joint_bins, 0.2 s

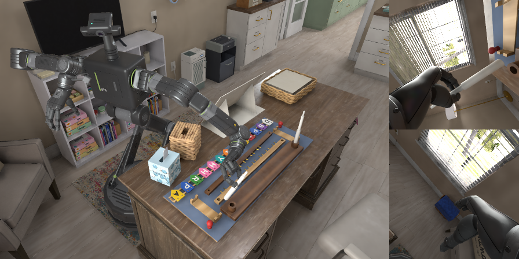R joints 120 7 -86 97 -99 94 -91, 430 76 1148, 0 0 -100, 100 0 0, 96, tips 15 -12 123, 21 106 124, 4 106 125, -13 107 122, -28 104 102. L joints 125 54 116 74 124 88 -23, 323 800 996, 63 69 -35, -76 64 -11, 9, tips 15 -35 124, 24 -60 125, 6 -59 125, -10 -43 56, -22 -42 51. Torso joints 279. Base. Camera 1047 972 1838, -70 -34 -62, -43 90 -1

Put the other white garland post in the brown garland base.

128 128 128 128 128 128 128 255 128 128 128 128 128 128 128 128 128 128 128 128 128 128 128 124 140 138 118 132 135 108 0 128 128 128 128 128 128 128 128 128 128 128 128 128 128 128 128 128 128 128
